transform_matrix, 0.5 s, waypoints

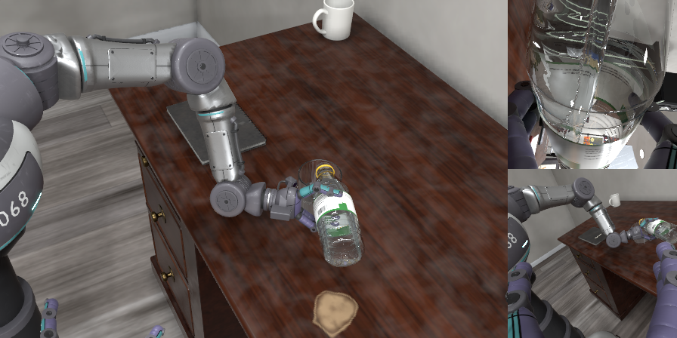R 296 -118 361, -15 98 -12, 97 12 -23, 83, tips 0 -50 96, 8 49 97, -8 49 97. L 438 307 132, 100 8 3, -4 10 99, 53, tips 0 32 96, 8 -33 97, -8 -33 97. Camera 518 -360 829, -23 70 -68, 95 31 0
right matrix: 0.212 0.966 -0.148 0.296 0.150 0.117 0.982 -0.118 0.966 -0.231 -0.120 0.361; gripper: 0.083; thumb: 0.000 -0.050 0.096; index: 0.008 0.049 0.097; middle: -0.008 0.049 0.097
left matrix: -0.081 -0.038 0.996 0.438 0.992 0.098 0.084 0.307 -0.101 0.994 0.029 0.132; gripper: 0.053; thumb: 0.000 0.032 0.096; index: 0.008 -0.033 0.097; middle: -0.008 -0.033 0.097

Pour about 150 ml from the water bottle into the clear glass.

right matrix: 0.212 0.966 -0.148 0.296 0.150 0.117 0.982 -0.118 0.966 -0.230 -0.120 0.361
left matrix: -0.091 -0.019 0.996 0.438 0.995 0.040 0.091 0.308 -0.042 0.999 0.015 0.132; gripper: 0.038; thumb: 0.000 0.000 0.086; index: 0.008 -0.004 0.091; middle: -0.008 -0.004 0.091
